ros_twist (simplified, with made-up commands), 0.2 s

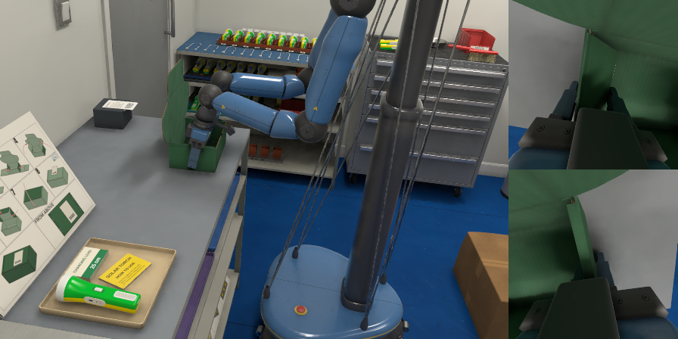R 524 -32 19, 23 -3 -97, 11 -99 6, 16. L 497 179 30, 20 6 -98, 12 -99 -4, 53. Base. Camera 59 1460 744, 16 -86 -48, -97 -22 7

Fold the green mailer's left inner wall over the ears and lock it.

right_twist: {linear: {x: 0.000, y: 0.000, z: 0.000}, angular: {x: 0.00, y: 0.00, z: 0.00}}
right_gripper: {position: 0.012}
left_twist: {linear: {x: -0.007, y: 0.065, z: -0.004}, angular: {x: 0.16, y: -0.16, z: 0.00}}
left_gripper: {position: 0.013}
cmd_vel: {linear: {x: 0.000, y: 0.000}, angular: {z: 0.00}}
